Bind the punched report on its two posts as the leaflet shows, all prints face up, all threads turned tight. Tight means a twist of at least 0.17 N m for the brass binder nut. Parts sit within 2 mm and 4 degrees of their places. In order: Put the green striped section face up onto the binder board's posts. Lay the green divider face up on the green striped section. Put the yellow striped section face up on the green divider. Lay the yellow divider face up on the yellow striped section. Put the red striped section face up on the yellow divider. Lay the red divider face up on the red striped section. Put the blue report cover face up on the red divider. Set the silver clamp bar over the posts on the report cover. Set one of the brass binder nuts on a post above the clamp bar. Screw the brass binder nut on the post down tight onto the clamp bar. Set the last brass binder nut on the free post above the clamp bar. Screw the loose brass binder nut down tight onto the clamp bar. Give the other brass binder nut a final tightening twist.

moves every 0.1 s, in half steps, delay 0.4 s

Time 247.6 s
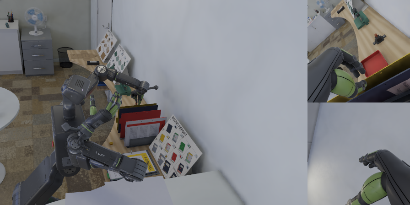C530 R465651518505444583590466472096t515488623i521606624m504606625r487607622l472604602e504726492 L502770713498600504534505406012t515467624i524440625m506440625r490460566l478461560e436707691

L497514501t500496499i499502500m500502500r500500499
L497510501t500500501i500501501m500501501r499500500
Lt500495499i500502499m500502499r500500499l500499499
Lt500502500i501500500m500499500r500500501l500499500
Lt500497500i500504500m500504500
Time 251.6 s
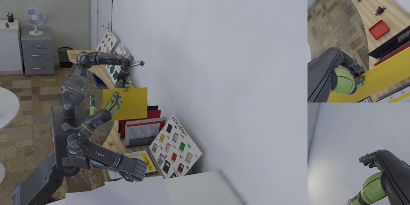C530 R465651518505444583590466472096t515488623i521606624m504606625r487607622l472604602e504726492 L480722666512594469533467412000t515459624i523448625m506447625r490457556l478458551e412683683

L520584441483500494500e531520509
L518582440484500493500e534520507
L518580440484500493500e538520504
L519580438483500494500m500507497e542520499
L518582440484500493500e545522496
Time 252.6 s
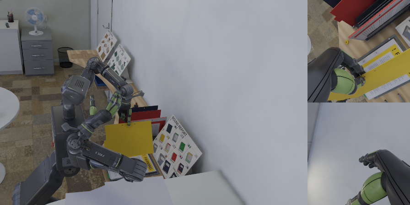C530 R465651518505444583590466472096t515488623i521606624m504606625r487607622l472604602e504726492 L489764628522578441527437427000t515459624i523448625m506447625r490457556l478458551e427691685

L500512491e510506498
L498502499498500499500e502502501
hold
hold
L498512499500498500500
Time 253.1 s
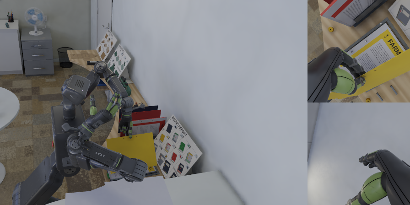C530 R465651518505444583590466472096t515488623i521606624m504606625r487607622l472604602e504726492 L493778617524571434525430433000t515459624i523448625m507447625r490457556l478458551e438696682

L498526499499496502500
L498532499499494502500
L497532503499494502500
L491534516
L487536529
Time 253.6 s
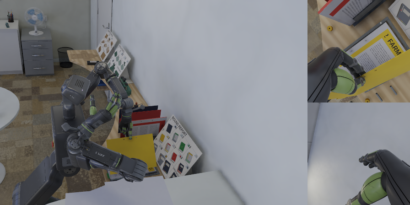C530 R465651518505444583590466472096t515488623i521606624m504606625r487607622l472604602e504726492 L493780617525571434526429434000t515459624i523448625m507447625r490457556l478458551e439697682

L484540535e492534532
L484544535e493552541
L487548534e494556539
L489550530e493556534
L489550524e494554528
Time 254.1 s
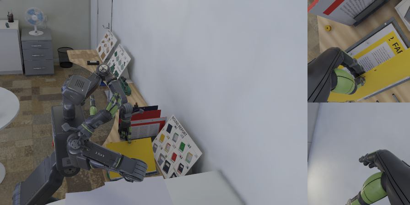C530 R465651518505444583590466472096t515488623i521606624m504606625r487607622l472604602e504726492 L491790621526571434529429435000t515459624i523448625m507447625r490457556l478458551e441701684

L491550520e498544519
L491542516e497536516
L493530510e499538513
L495516506e499524506
Le499508502
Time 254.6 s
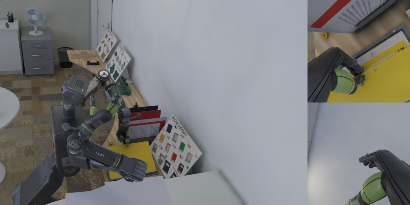C530 R465651518505444583590466472096t515488623i521606624m504606625r487607622l472604602e504726492 L488804628526570434528429436000t515459624i523447626m507446625r490457556l478458551e439716694

Lt503485494i498509496m499508495
hold
L497500501
L498510504
L497522507
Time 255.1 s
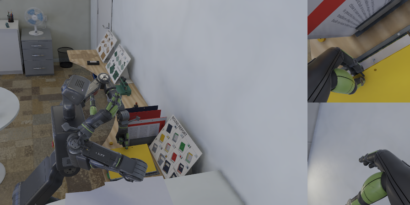C530 R465651518505444583590466472096t515488623i521606624m504606625r487607622l472604602e504726492 L488810631526570434528429436000t515458623i524447626m507446626r490457556l478458551e438723697

L494524508
L494522508
hold
hold
L499498502
hold
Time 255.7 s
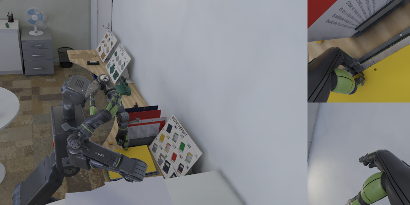C530 R465651518505444583590466472096t515488623i521606624m504606625r487607622l472604602e504726492 L487814631526570434528429436000t515458623i524446626m507446625r490457556l478458551e438726697

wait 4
L499498502t502486494i497511495m499510495
hold
hold
hold
L498500499
L496504498
L496506498
L497508497
L498508499t503487495e501516503
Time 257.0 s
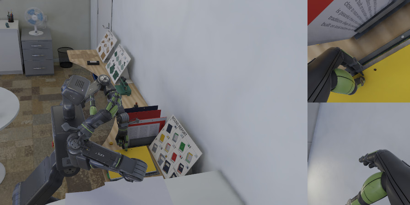C530 R465651518505444583590466472096t515488623i521606624m504606625r487607622l472604602e504726492 L487815632526570434528429436000t515458623i523446625m507446625r490457556l478458551e438727697

L498506499e497522507
L497506501
L498508499
L498506499
hold
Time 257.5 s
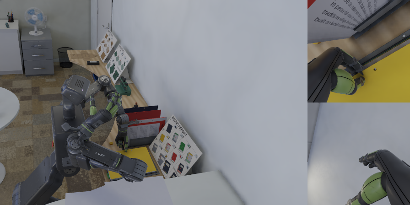C530 R465651518505444583590466472096t515488623i521606624m504606625r487607622l472604602e504726492 L487817632526570434528429436000t515458623i524446625m507446625r490457556l478458551e439729697

hold
Lt502490497i498509497m499507496
Lt501497499i499503499m500503499
Lt500501500i500499500m500499500
Lt500503500i500497500m500497500
Lt500504500i500497499m500496499
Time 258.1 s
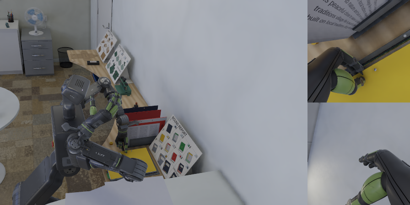C530 R465651518505444583590466472096t515488623i521606624m504606625r487607622l472604602e504726492 L487819632526570434528429436000t515459623i524445626m506446625r490457556l478458551e439731698

L500498500
hold
Li500499500
L497498501
L495496502503500499500
L491492505506500501500
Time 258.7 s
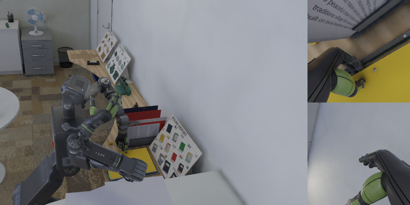C530 R465651518505444583590466472096t515488623i521606624m504606625r487607622l472604602e504726492 L487819632526570434528429435007t515463623i524441625m507441625r490457556l478458551e439731698

L489492506507500503500
L489494506507500503500t500499500
L487494505508500501500
L486494507508500501500
L489492506507500503500
L489490504509500504500
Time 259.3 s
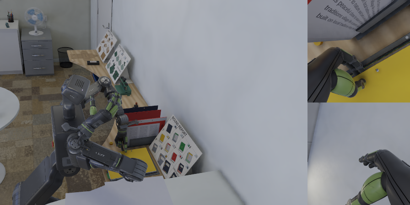C530 R465651518505444583590466472096t515488623i521606624m504606625r487607622l472604602e504726492 L486818633525574437529432433008t515463623i524440625m507440625r490457556l478458551e439730697

L488484501510502502500t500502500m500499500r500501502l500501501
L489474500512504503500t500503501r500502506l501502506
L492450494517506506500t500504501r500501505l500501504
L494426489524506506500r500501503l500501503
L498410486529504509500r501502504l500500502
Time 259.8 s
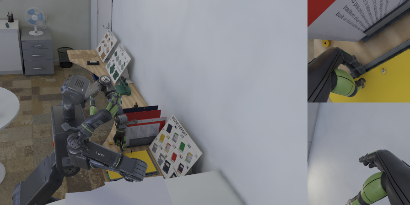C530 R465651518505444583590466472096t515488623i521606624m504606625r487607622l472604602e504726492 L483817634523579443531439427007t515462623i524440625m507440625r490457556l478458551e441727696

L502402486532500512500e530424439
L509398491532500512500r500501503l501500502e523424434
L512398497532500512500r500499502l501501503e514432439
L522402510528500510500l500500502e508446449
L532406521525500509500l500500502e501456459
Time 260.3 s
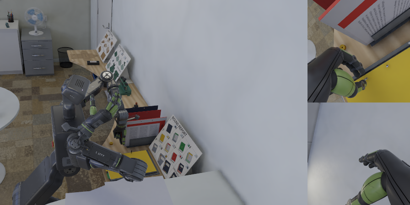C530 R465651518505444583590466472096t515488623i521606624m504606625r487607622l472604602e504726492 L481799633515591461531458415011t515466624i524440625m507440625r490460563l478460556e445715689

L542416534523500508500e501468468
L549430546521500507500e506480472
L558456561516500507500e510496483
L565480571515500505500e516510489
L569490577514500504500e520518489
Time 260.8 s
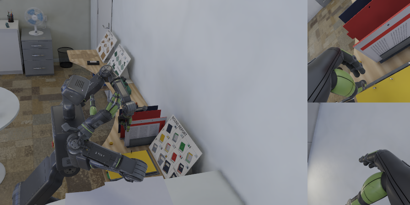C530 R465651518505444583590466472096t515488623i521606624m504606625r487607622l472604602e504726492 L488773636506599487534486407011t515466624i524440625m507440625r491460566l478461560e449698674

L569492577512500503500e523520488
L563502570510500502500
L557512563509500500500
L541522549507500499500
L526524534
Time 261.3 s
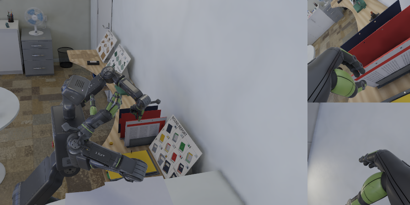C530 R465651518505444583590466472096t515488623i521606624m504606625r487607622l472604602e504726492 L506764654499600502534502406011t515466624i524440625m507440625r491460566l478461560e452698669

L512516516
hold
hold
hold
L502510505498500499500
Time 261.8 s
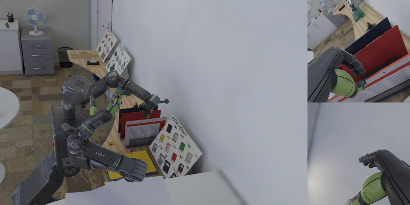C530 R465651518505444583590466472096t515488623i521606624m504606625r487607622l472604602e504726492 L518769668497600507535508407011t515466624i524440625m507440625r491460566l478461560e458704667

L505520509
L503524508
L498522504
L497520501t501495499i500502499m499502499l501500499
L497520501t500501500i500499500m499500500
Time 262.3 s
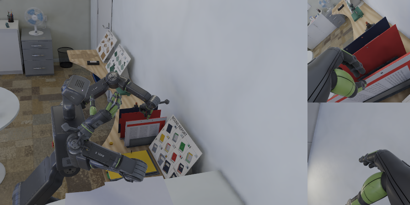C530 R465651518505444583590466472096t515488623i521606624m504606625r487607622l472604602e504726492 L518770668498600507535507406011t515466624i524440625m507440625r491460566l478461560e458705667

L497516501t500495499i500502500m500503499l500500499
L497510501t501490497i499504499m500505498r500500497l500500498
L497504501t502485495i499507498m500507497l500500497
Lt500504501i500498500m500498501r499500501l500500501
Lt500501500i500500501m500500501r499500502l500500501
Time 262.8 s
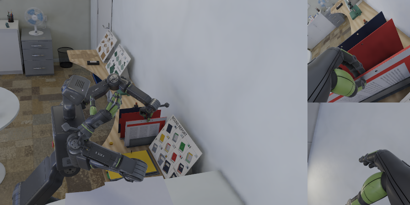C530 R465651518505444583590466472096t515488623i521606624m504606625r487607622l472604602e504726492 L519777669498600507534507406009t515465624i524440625m506440625r491460566l479461559e460709668

Lt500495498i499503499m500503499r500499499l500500499
Lt501486495i499507498m499507497r500500497
Lt501486495i499507497r500500497l501499497
Lr500500497l501499498
Lm500507497r500500497l501499498
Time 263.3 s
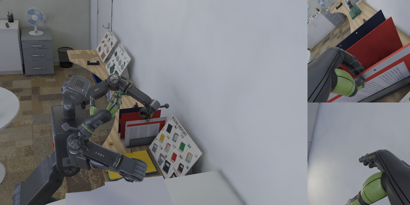C530 R465651518505444583590466472096t515488623i521606624m504606625r487607622l472604602e504726492 L519778668498600507534507406004t516461623i523442625m506442625r490460565l479461559e460710668

Ll500500498
Li499507498r500499497l500500498
hold
Lr500499498l500499498
hold
Lt502487495r500499498
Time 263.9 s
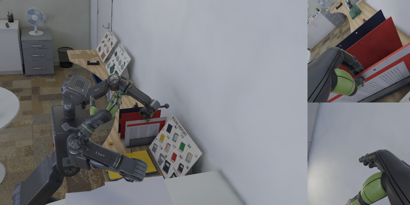C530 R465651518505444583590466472096t515488623i521606624m504606625r487607622l472604602e504726492 L519778668498600507534507406000t515459622i523444624m506443624r490460560l479460554e460710668

hold
L495498502
hold
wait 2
L497476501497500501500
L497454501496500500500
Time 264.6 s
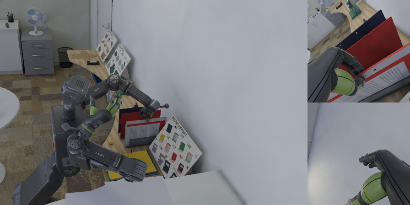C530 R465651518505444583590466472096t515488623i521606624m504606625r487607622l472604602e504726492 L519778668498600507534507406000t516459622i523444625m506444624r490458556l478459551e460710668

L497434503493500497500
L493422501493500497500
L484422497493500497500
L468434488492500499500e469462506
L442456478494500499500e458462521
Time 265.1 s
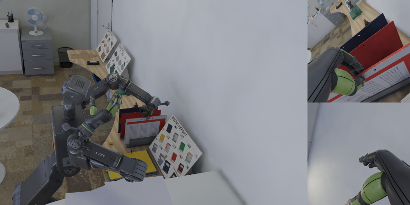C530 R465651518505444583590466472096t515488623i521606624m504606625r487607622l472604602e504726492 L519772668498600505534505406000t516459623i523444625m506444624r490458556l478459551e459708668

L417476469495500498500e449466532
L406488465495500498500e442460527
L403492461494500499500e441458515
L408494456492500499500e445466515
L417498450486500496500e453482521
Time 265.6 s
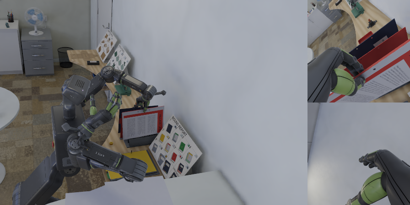C530 R465651518505444583590466472096t515488623i521606624m504606625r487607622l472604602e504726492 L510756665500600498534498406000t516459623i523444625m506444624r490458556l478459551e450698671

L448508444477500492500e471496520
L481520443469500491500
L499526443467500490500
L504526443466500489500
L505526439466500489500
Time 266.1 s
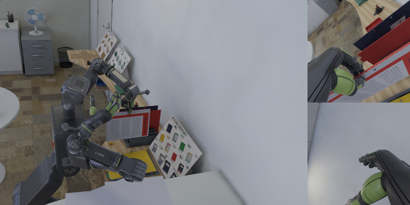C530 R465651518505444583590466472096t515488623i521606624m504606625r487607622l472604602e504726492 L486755652505599489534488407000t516459623i523444625m506444624r490458556l478459551e435689677

L509528436466500489500
L515532432466500489500
L521534428466500487500
L525534430470500489500
L522530437474500490500
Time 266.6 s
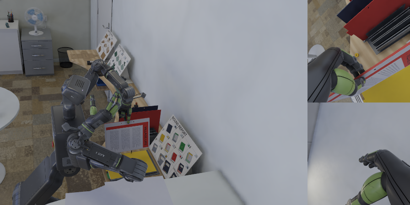C530 R465651518505444583590466472096t515488623i521606624m504606625r487607622l472604602e504726492 L487762634515590460531457415001t516460623i523444625m506444624r490458556l478459551e434693682

L514520454480500491500
L509512471485500493500t501485494m500506498r499499499l500499499
L501504487
hold
hold
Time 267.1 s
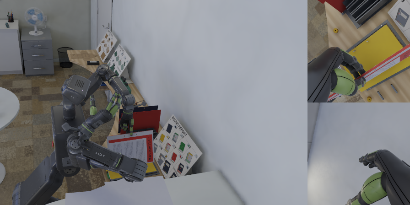C530 R465651518505444583590466472096t515488623i521606624m504606625r487607622l472604602e504726492 L494771614523574437526433431001t516460623i523444625m506444624r490458556l478459551e442702683

L499496502498500499500
L499498502
L500508496498502499500
L503520488
L504524486500502500500
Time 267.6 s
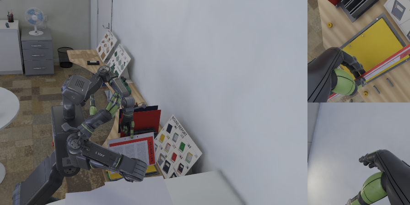C530 R465651518505444583590466472096t515488623i521606624m504606625r487607622l472604602e504726492 L495772611524571434525429434001t516460623i523444625m507444624r490457555l478458551e444704683

L501524492500504500500
L496526509
L488528527
L483530538
L483532543
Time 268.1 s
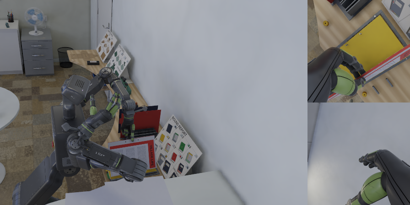C530 R465651518505444583590466472096t515488623i521606624m504606625r487607622l472604602e504726492 L496777608523571433524429433001t516460623i523444625m507444624r490457555l478458551e447705682

L484536541
L485540537e484516521
L485540533
L485542533
L486546531
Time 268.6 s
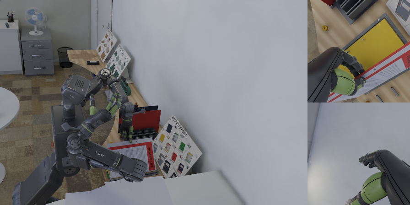C530 R465651518505444583590466472096t515488623i521606624m504606625r487607622l472604602e504726492 L493786617522570432523429434001t516460623i523444625m507444625r490457555l478458551e444710687

L488546527
L489548524
L491548520
L493538515i498509496m499508496
L493528510
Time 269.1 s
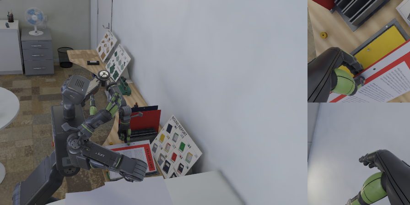C530 R465651518505444583590466472096t515488623i521606624m504606625r487607622l472604602e504726492 L490798625522570432523429434000t516458622i523443625m507443625r490457555l478458551e440717693

L496514505
Lt501489496
hold
L497498501502500501500
hold
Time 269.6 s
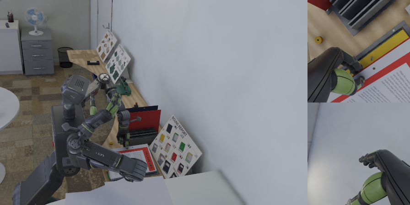C530 R465651518505444583590466472096t515488623i521606624m504606625r487607622l472604602e504726492 L488809629522570432523429434000t516457622i523442625m506443626r490457555l478458551e439723696

hold
L495508506
L493518510
L492522512
L493520510
L495512506m499510495
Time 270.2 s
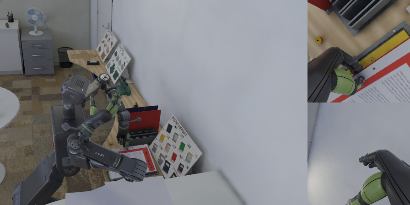C530 R465651518505444583590466472096t515488623i521606624m504606625r487607622l472604602e504726492 L488810629522570432523429433000t515458622i523442625m506443626r490457555l478458551e439724696

hold
hold
hold
L498500499
L498504499503500499500
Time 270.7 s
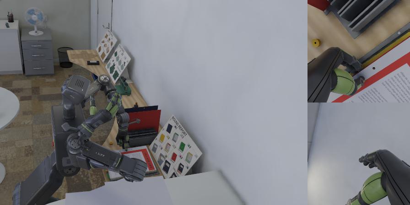C530 R465651518505444583590466472096t515488623i521606624m504606625r487607622l472604602e504726492 L487815632522570432523429434001t515458622i523442625m506442626r490457555l478458551e439727697

L498506499
L498508499
L498510499
L499510497
L499506497t501490497i498512496m500511494
hold
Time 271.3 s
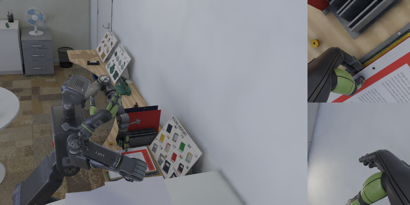C530 R465651518505444583590466472096t515488623i521606624m504606625r487607622l472604602e504726492 L487816632523570433523429433001t515457622i523441625m506442626r490457555l478458551e439727697

hold
hold
L498498499500500500500t501493498i499509497m499508496
Lt500498499i500503499m500503498
Lt500501500i500499500m500499500
Lt500503500i499498500m500498500
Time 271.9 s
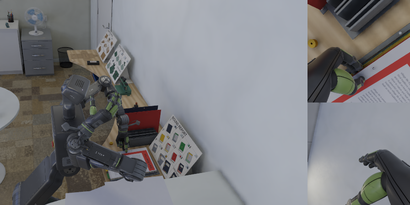C530 R465651518505444583590466472096t515488623i521606624m504606625r487607622l472604602e504726492 L487818631522570433523429433001t515458622i523441626m507442626r490457555l478458551e440729697

hold
hold
hold
L495494502502500501500
L491492505505500502500i500501499m500501499
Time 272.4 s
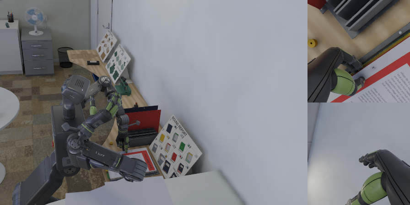C530 R465651518505444583590466472096t515488623i521606624m504606625r487607622l472604602e504726492 L487818631522570432523429434006t515459622i523437626m507439627r490457555l478458551e440729697

L490492507508500501500
L488494508508500501500
L486494507507500503500e501498498
L486494507509500504500e500504500
L489492506510500502500e499506502
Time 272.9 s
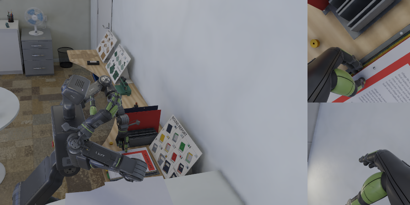C530 R465651518505444583590466472096t515488623i521606624m504606625r487607622l472604602e504726492 L486818632522572434524431432007t515461622i523438626m507439626r490457555l478458551e440728696

L489488504510500502500e503502499
L488480501509498504500t500502501i501501500m500499500r500501504l500502503
L487468499511498505500t500504501m500499500l500501503
L492444494519498506500t500504502m499500500r500502507l501502506
L495420487525496507500t500504501i500501500r500501504l501501503
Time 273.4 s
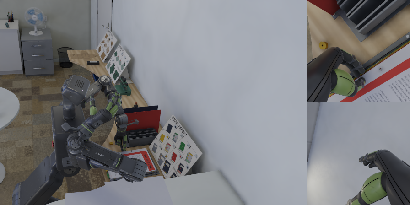C530 R465651518505444583590466472096t515488623i521606624m504606625r487607622l472604602e504726492 L484816634520578441525438426007t515461622i523438625m507440626r490457555l478458551e440728696

L500406485531498509500m500501500r500500504
L504400486534500513500r500500502l500500502e530424437
L511400494532500512500r500500502e522426435
L518400504530500511500r500500502e512432440
L526400516528500510500l501500501e501436444
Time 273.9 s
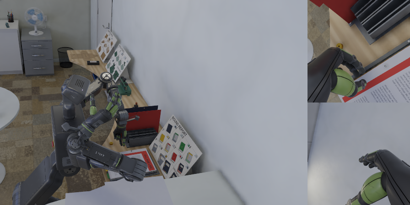C530 R465651518505444583590466472096t515488623i521606624m504606625r487607622l472604602e504726492 L482802633516588456530453417011t515465624i524439625m506439626r490459562l478460556e444719691

L532406525525500509500r500501501l501500501e496448455
L536426547521500507500r500501501
L536448571517500506500l500501501
L536472591514500504500
L535486599512500503500
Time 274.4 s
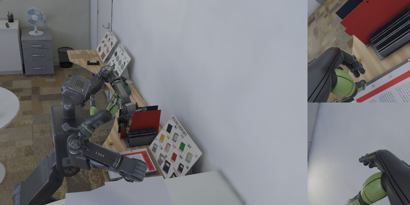C530 R465651518505444583590466472096t515488623i521606624m504606625r487607622l472604602e504726492 L487775635506599484534483407011t515466624i524440625m507440626r490459565l478460558e448699675

L532492600510500502500
L532494600510500502500
L533494598510500502500e496510514
L531494597510500502500e499508508
L531504593508500501500
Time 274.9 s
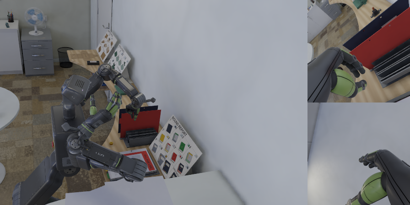C530 R465651518505444583590466472096t515488623i521606624m504606625r487607622l472604602e504726492 L497765657500600498534498406011t515466624i524440625m507440626r490460566l478461559e446696675

L530518584
L522524563503500499500e510534517
L514522541
L506514520
hold
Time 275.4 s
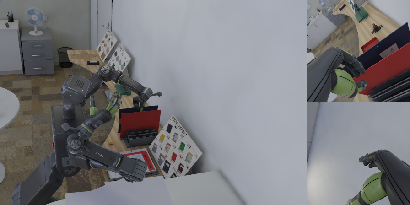C530 R465651518505444583590466472096t515488623i521606624m504606625r487607622l472604602e504726492 L506765683497600505534506406011t515466624i524440625m507440626r490460566l478461559e445700679

L497498501
hold
L497500501
L497508501
L497514503
